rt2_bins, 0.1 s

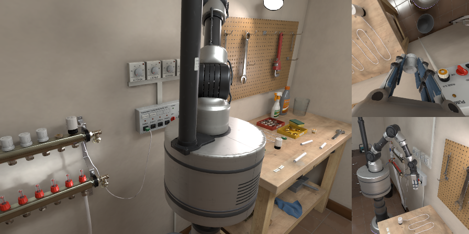R 360 -318 253, 11 -8 -99, 59 80 0, 33. Camera -477 547 689, 73 -58 -36, -62 -79 2

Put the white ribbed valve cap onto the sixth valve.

0 126 145 137 130 129 123 196
